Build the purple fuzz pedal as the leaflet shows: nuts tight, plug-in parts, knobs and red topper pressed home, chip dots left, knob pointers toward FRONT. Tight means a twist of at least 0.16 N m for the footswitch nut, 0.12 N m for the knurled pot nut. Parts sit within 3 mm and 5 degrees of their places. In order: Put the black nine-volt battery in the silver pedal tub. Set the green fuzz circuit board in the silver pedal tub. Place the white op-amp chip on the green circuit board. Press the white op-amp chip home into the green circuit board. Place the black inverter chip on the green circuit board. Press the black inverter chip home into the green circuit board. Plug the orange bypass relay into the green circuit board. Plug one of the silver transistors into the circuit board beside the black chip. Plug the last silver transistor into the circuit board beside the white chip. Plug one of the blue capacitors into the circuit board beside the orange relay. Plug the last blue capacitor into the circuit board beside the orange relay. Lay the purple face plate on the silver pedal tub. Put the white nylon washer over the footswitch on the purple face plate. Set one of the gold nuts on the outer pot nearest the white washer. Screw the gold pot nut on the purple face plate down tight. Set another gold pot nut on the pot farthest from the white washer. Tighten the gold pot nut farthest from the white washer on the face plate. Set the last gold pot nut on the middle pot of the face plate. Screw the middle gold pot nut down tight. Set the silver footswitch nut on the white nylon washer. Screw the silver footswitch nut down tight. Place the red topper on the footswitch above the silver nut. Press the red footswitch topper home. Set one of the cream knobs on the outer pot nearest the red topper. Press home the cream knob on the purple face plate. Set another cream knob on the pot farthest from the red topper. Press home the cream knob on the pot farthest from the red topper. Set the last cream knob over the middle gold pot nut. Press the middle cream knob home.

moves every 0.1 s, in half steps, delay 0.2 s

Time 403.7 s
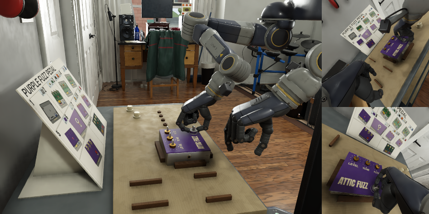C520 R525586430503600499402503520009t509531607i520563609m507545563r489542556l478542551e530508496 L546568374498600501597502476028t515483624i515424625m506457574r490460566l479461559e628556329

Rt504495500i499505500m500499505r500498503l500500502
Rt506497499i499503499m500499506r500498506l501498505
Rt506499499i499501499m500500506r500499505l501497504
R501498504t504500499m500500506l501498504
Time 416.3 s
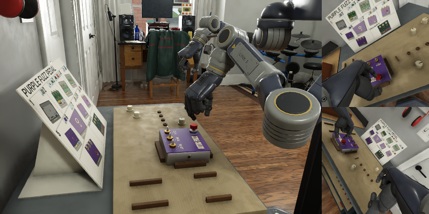C520 R527557509498600498419497442018t517524606i517570608m506544574r490540566l479539560e609529570 L530571431518598513593479530017t515475624i515431625m506457574r490460566l479461559e561545361

L503512497e500490492
L503512497e500490489
L503508500e499488493
L503506500e497486494
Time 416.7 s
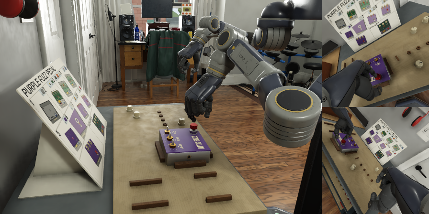C520 R527557509498600498419497442018t517524606i517570608m506544574r490540566l479539560e609528570 L530573431518598513593479531017t515475624i515431625m506457574r490460566l479461559e561543360

L501506499e497486494
L501506499e499488493
L503510497i499500500e501496493
L504514499
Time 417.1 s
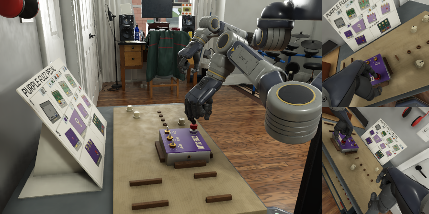C520 R527557509498600498419497442018t517524606i517570608m506544574r490540566l479539560e609529570 L530574431517598513593479531016t515475624i516432625m506457574r490460566l479461559e561540359

L504516499i499498501
L506518497
L507522499i499495502
L508526500i498493502
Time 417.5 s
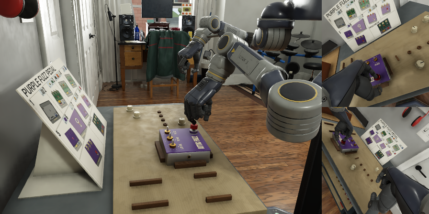C520 R527557509498600498419497442018t517524606i517570608m506544574r490540566l479539560e609529570 L529575431516598514593480531014t515475624i516435624m506457574r490460566l479461559e561540358

L510530502i498491502
L511534500i498489503
Li498487503
Li498484504
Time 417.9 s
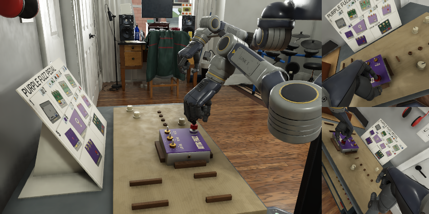C520 R528557509498600498419497442018t517524606i517570608m506544574r490540566l479539560e609529570 L528576431514598514593482531013t515475624i516439623m506457574r490460566l479461559e561540358

L514520503i497482504
L514508503i497480504
L511498500i497480504
L507490499i498482503
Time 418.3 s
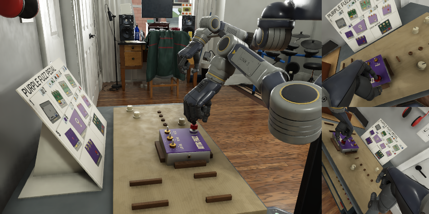C520 R528557509498600498419497442018t517524606i517570608m506544574r490540566l479539560e609529570 L529576431515598514593482531013t515475624i516438623m506457574r490460566l479461559e561540358

L503486497i498484502
L503486497i499491500
Li500506499
Li501512498
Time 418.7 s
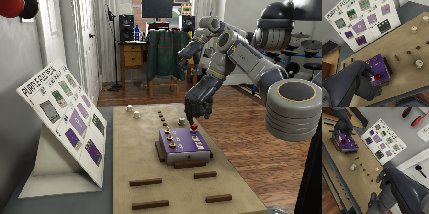C520 R527557509498600498419497442018t517524606i517570608m506544574r490540566l479539560e609529570 L530573431517598513593479531022t515475624i514419628m506457574r490460566l479461559e561539359

L501498499i501511498
Li501507499
hold
hold
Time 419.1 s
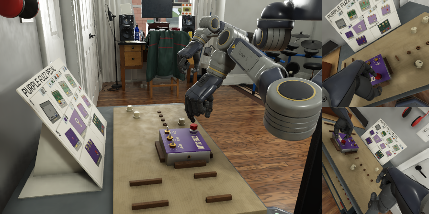C520 R527557509498600498419497442018t517524606i517570608m506544574r490540566l479539560e609528570 L530572431518598513593479531018t515475624i515428626m506457574r490460566l479461559e560539359

Rt500500501i499501502
Rt501495509i498508510
Rt502482517i497521517
Rt499470515i499528513
Rt499472507i500521505
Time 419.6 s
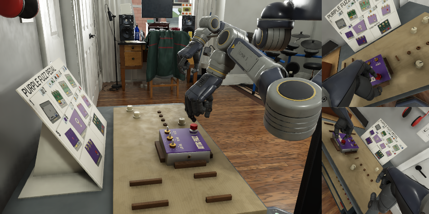C520 R527557509498600498419497442021t517523609i516573612m506544574r490540566l479539560e609529570 L530572431518598513593479531017t515475624i515431626m506457574r490460566l479461559e560539359

Rt497482500i501513498
hold
hold
Ri500503499
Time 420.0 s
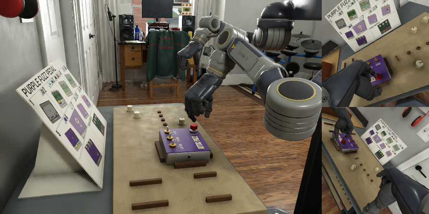C520 R527557509498600498419497442069t516489623i515602625m506544574r490540566l479539560e609529570 L530572431518598513593479531017t515475624i515431626m506457574r490460566l479461559e560539359

R499498484500490500500t500509501i500491500 L504490493499502501500e499480487
R492498457500472500500t500515502i500488501 L509472480500506503500e502458473
R487500426501452501500t500515501i500487500 L513468453499512504500e519460448
R481500401501436501500t500511500i500489500 L524478424496522507500e548478420
R479506387500428500500t500510500i500489500 L528490406494528511500
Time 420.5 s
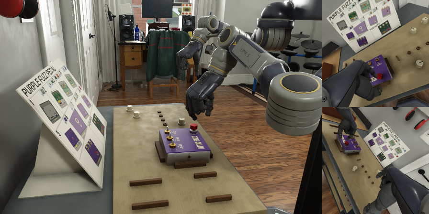C520 R526557505498600498425497434057t515497625i515594626m506544574r490540566l479539560e605528570 L531569429517598512594480529017t515475624i515431626m506457574r490460566l479461559e561534356

R479520384500426500500t500511500i500488500e363508460 L531496400494528511500
R483546399500434500500t500511500i500488500e386520452 L532498401496528510500
R485576425499450501500t500509500i500495500e423540452 L531498403497528511500
R492590452499466501500t500504500i500498500e458550463 L531498403497528511500e649536435
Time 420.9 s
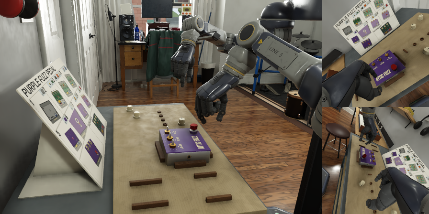C520 R522559482499600498468498405036t515511625i515579626m506544574r490540566l479539560e577529564 L536567410511599506599488512017t515475624i515431626m506457574r490460566l479461559e576533337

R499588476499482501500t500509498i501486497m500500499r500500499l500500499e488548476 L532498401496530513500
R500572492t500502500i500497500m501500500r501500500l500499500e503536489 L529498407497528511500
R501550499t501510498i501491498m500500499l500500499e507526493 L526500418498522510500
R501530501t502524493i503480493m500500497r500500497l500500498 L519504437499516507500
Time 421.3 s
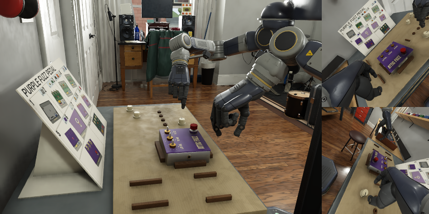C520 R519577470500600498495498400021t515521624i516570625m506543574r490540566l479539560e566539556 L542566389503600502599497490017t515475624i515431626m506457574r490460566l479461559e608539323

Rt499499501i499504501m500500501r499500500l501500500 L510508459499512504500
Rt499490502m500500502l500500501 L506508477499506504500
Rr500500502 L503504492499502501500
hold
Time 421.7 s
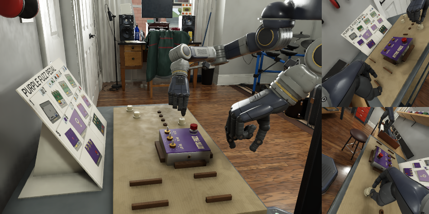C520 R520585470500600497495497400000t516537621i517556622m506543572r490540564l479539558e568543555 L546567375498600501597502476017t515475624i515431626m506457574r490460566l479461559e631543323

hold
hold
hold
hold
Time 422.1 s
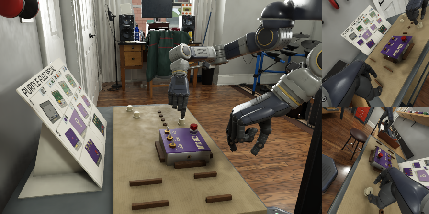C520 R519585470500600497495497400020t515522624i515570626m506543574r490540566l478539560e568542555 L546568374497600500597503475017t515475624i515431626m506457574r490460566l479461559e632544323

R500500503 L503500503
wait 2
L501500501
hold
R503500500
R503504500
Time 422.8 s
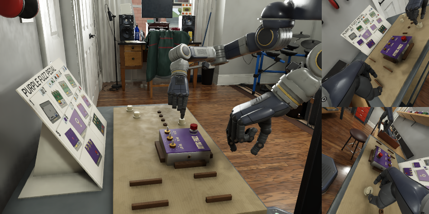C520 R519585470500600497495497400020t515522624i515570626m506543574r490540566l478539560e568543555 L546568374497600500597503476017t515475624i515431626m506457574r490460566l479461559e632544323

R504510501500498500500
R501516501
R501520501
R503518500
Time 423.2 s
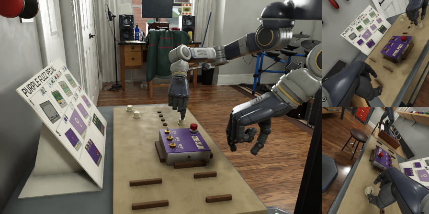C520 R519587470500600497496497400020t515522624i515570626m506543574r490540566l478539560e568543555 L546568374497600500597503476017t515475624i515431626m506457574r490460566l479461559e632544323

R501514501
R500510500
R501506499
R503502500
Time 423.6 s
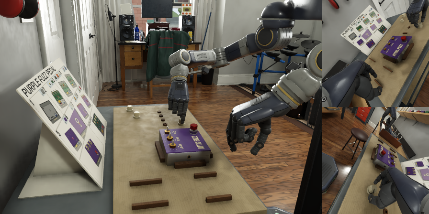C520 R519590471500600497496497400020t515522624i515570626m506543574r490540566l478539560e569545555 L546568374497600500597503476017t515475624i515431626m506457574r490460566l479461559e632544323

hold
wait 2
Rt500505501i500494500
hold
Rt500505500i500494500
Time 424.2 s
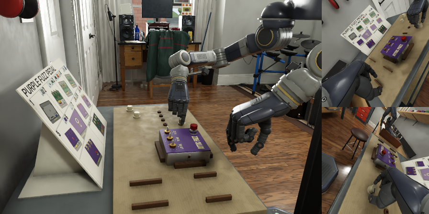C520 R519591470500600497496497400020t515523624i515570626m506543574r490540566l478539560e569546555 L546568374497600500597503476017t515475624i515431626m506457574r490460566l479461559e632544323

Rt500506500i501494500
Rt500506500i501494500
Rt500501499i500497499
Rt500505498i500493498m500500499r500500499l501500499
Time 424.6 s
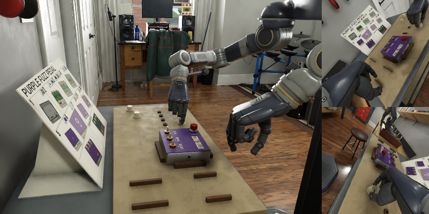C520 R519591470500600497496497400010t515529625i516563626m506543574r490540566l478539560e569546555 L546568374497600500597503476017t515475624i515431626m506457574r490460566l479461559e632544323

Rt501510496i501489496m500500497r500500497l501500497
Rt501514496i502487496
Rm500500497r500500497l501500497
Rm500500497r500500497
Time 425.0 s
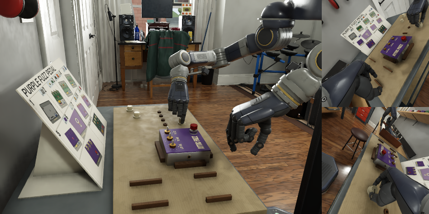C520 R519591470500600497496497400008t515529624i515561625m506544572r490540564l479539558e569546555 L546568374497600500597503476017t515475624i515431626m506457574r490460566l479461559e632544323

Rt502513497m500500497r500500497l501500498
R501496501m500500497r500500497l500500498
R501492501
R501486499m500500497r500501497l500500498
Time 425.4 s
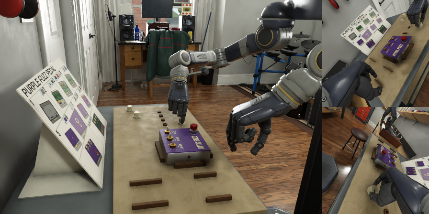C520 R519591470500600497496497400008t515530624i515561625m507544569r490540561l479539555e569546555 L546568374497600500597503476017t515475624i515431626m506457574r490460566l479461559e632544323

R501478499
R503476500m500500497l500501498
R501478501
R501484501m500501498r499501499l500501499
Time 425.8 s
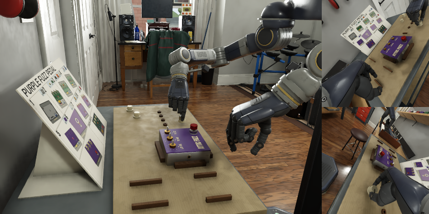C520 R519587470500600497496497400008t515530624i515561625m507544566r490541558l479539553e569545555 L546568374497600500597503476017t515475624i515431626m506457574r490460566l479461559e632544323

hold
R501496499
Rm500500499r500501499l500501499e496492501
hold
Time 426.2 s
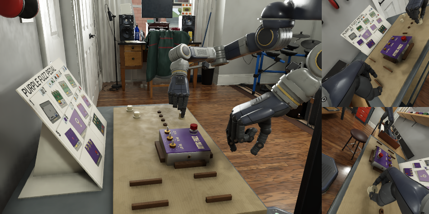C520 R519585470500600497496497400009t515530624i515561625m507545563r490542557l478541551e568543555 L546568374497600500597503476017t515475624i515431626m506457574r490460566l479461559e632544323

hold
R500474497501506501500
R496448487501516501500
R489440466500540500500
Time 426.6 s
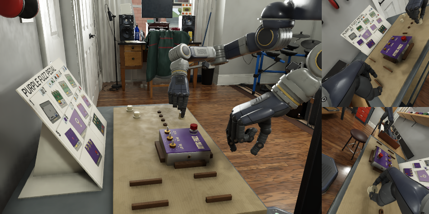C520 R519584470500600497496497400009t515530624i515561625m507545563r490542556l478542551e568542555 L546568374497600500597503476017t515475624i515431626m506457574r490460566l479461559e632544323

R481446446500564500500e463454491
R478462438500574500500e452462480
R480478436500576500500e441478460
R478490435499576501500e433486445
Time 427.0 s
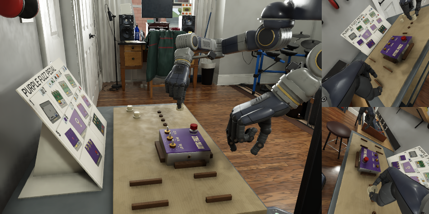C520 R516572462499600499461499408008t515530624i515561625m507545563r490542556l478542551e563535555 L546568374497600500597503476017t515475624i515431626m506457574r490460566l479461559e632544323

R477496433499578501500
R475498432499580501500
R473498429499586501500
R474500430499586501500e427490356
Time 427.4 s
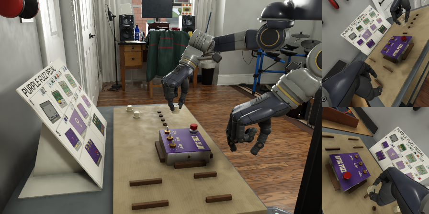C520 R511571447498600499417498444008t515530624i515561625m507545563r490542556l478542551e548531543 L546568374497600500597503476017t515475624i515431626m506457574r490460566l479461559e632544323

R478502438500576503500
R484508452501560501500
R492516472500538500500
R497520489500520500500
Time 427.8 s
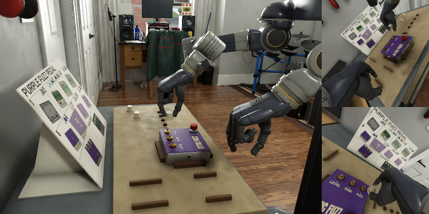C520 R505571432497600500400497499008t515530624i515561625m507545563r490542556l478542551e533530514 L546568374497600501597503476017t515475624i515431626m506457574r490460566l479461559e632544323

R499512499
hold
hold
R503504500
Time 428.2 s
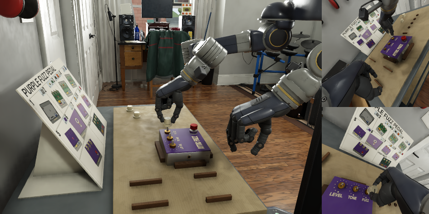C520 R504574429497600501401497513008t515530624i515561625m507545563r490542556l478542551e532532504 L546568374497600500597503476017t515475624i515431626m506457574r490460566l479461559e632544323

R501510499
R501518499497500500500
R501520501
R503516503e501502504
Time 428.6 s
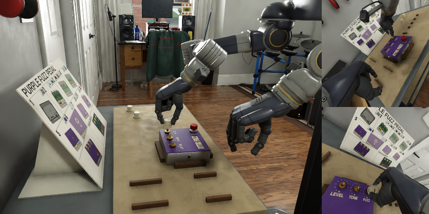C520 R504576429497600501401497513008t515530624i515561625m507545563r490542556l478542551e532532504 L546568374497600501597503476017t515475624i515431626m506457574r490460566l479461559e632544323

R501512501t503513496r500501500
R501508501
R501506501
hold
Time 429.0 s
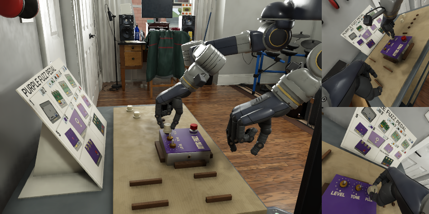C520 R504579429497600500401497513008t515530624i515561625m507545563r490543556l478542551e532533504 L546568374497600501597503476017t515475624i515431626m506457574r490460566l479461559e632544323

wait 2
Rt501506498i501494498
Rt499500500i500499500
Rt500499500i500501500
Rt501498500i500503500
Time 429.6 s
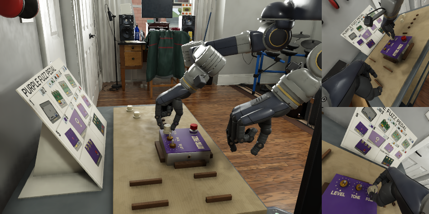C520 R504580429497600500401497513009t516529624i515562625m507545563r490543556l478542551e532534504 L546568374497600501597503476017t515475624i515431626m506457574r490460566l479461559e632544323

Rt501497500i500504500
Rt501497500
Rt500499500i500504500m500500502r500499502l500499501
Rt499500500m500498507r500500504l501498505
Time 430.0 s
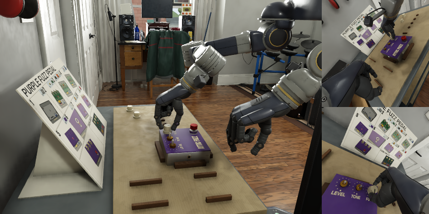C520 R504580429497600500401497513014t516526624i515565626m507545563r490543556l478542551e532534504 L546568374497600501597503476017t515475624i515431626m506457574r490460566l479461559e632544323

Rm500498508r500499504l501499504
Rm500499507r500498506l501499506
Rm499501504
Rm500500502r500500502l500499504
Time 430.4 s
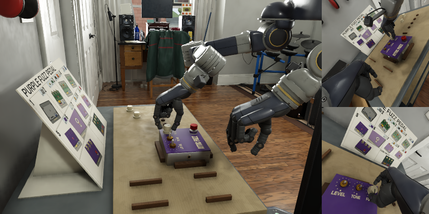C520 R504580429497600500401497513015t515526624i515569626m507543570r490542560l479540555e532534504 L546568374497600501597503476017t515475624i515431626m506457574r490460566l479461559e632544323

R501494501m500500502r500500502l500500502
R501488501m500500502r500500502
R503482503
R503480503
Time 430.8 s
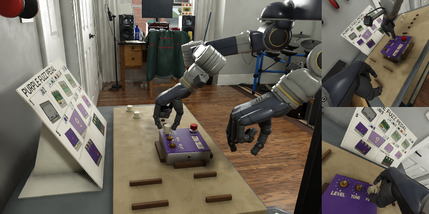C520 R504579429497600500401497513015t515526624i515569626m507543573r490541565l479539559e532534504 L546568374497600501597503476017t515475624i515431626m506457574r490460566l479461559e632544323

R504480501499500496500
R510482502496498487500
R513484502492498483500
R514484503490500481500
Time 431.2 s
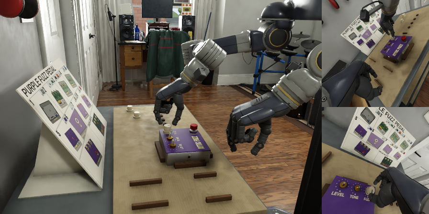C520 R505575429500600499401500513016t515526624i515569626m506543574r490541566l479539560e532532504 L546568374497600501597503476017t515475624i515431626m506457574r490460566l479461559e632544323

R514486503492500480500
R516488502492500480500
R513490502493500484500
hold
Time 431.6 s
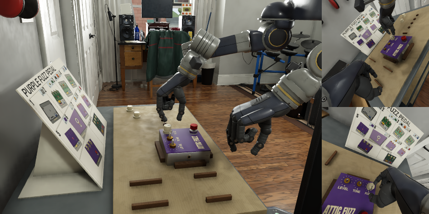C520 R508572429514599493402515512016t515526624i515569626m506543574r490541566l479539560e532533506 L546568374497600501597503476017t515475624i515431626m506457574r490460566l479461559e632544323

R501498501499500499500
hold
hold
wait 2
R501500504
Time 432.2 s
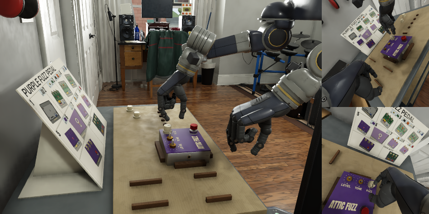C520 R509571428519598490403520511016t515526624i515569626m506543574r490541566l479539560e533534507 L546568374497600501597503476017t515475624i515431626m506457574r490460566l479461559e632544323

hold
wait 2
R501504501e499494501
R501510501
R501510501
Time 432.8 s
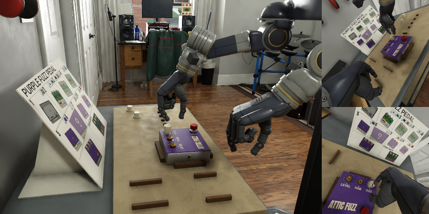C520 R509571429519598490403520511016t515526624i515569626m506543574r490541566l479539560e533534507 L546568374497600501597503476017t515475624i515431626m506457574r490460566l479461559e632544323

R501510501
R501508501
R503506503
R503504503
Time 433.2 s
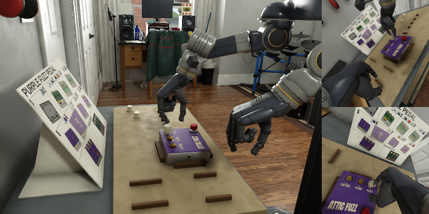C520 R509574429519598490403520511016t515526624i515569626m506543574r490541566l479539560e533534508 L546568374497600501597503476017t515475624i515431626m506457574r490460566l479461559e632544323

R501506501
R501508501
R501512501
R504516501i499501500
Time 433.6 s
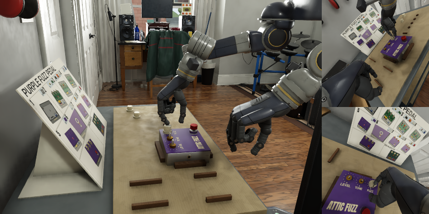C520 R509575429519598490403520511015t515526624i515568625m506543574r490541566l479539560e533535508 L546568374497600501597503476017t515475624i515431626m506457574r490460566l479461559e632544323

R504518501
R506522500i499503501
R507526501i499505501
R508530500i499507502
